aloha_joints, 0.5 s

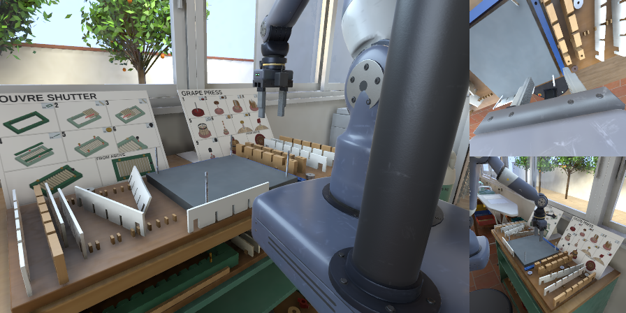R joints 9 29 92 0 59 -16, 477 -65 216, -1 0 -100, 13 -99 0, 63. Torso joints 513. Base. Camera -182 360 317, 87 -40 -29, -42 -91 2
[0.155, 0.513, 1.605, 0.000, 1.033, -0.283, 0.57, 0.513, 0.000, 0.000, 0.000]

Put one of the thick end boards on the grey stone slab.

[0.189, 0.842, 1.328, -0.006, 0.971, -0.445, 0.26, 0.513, 0.000, 0.000, 0.000]
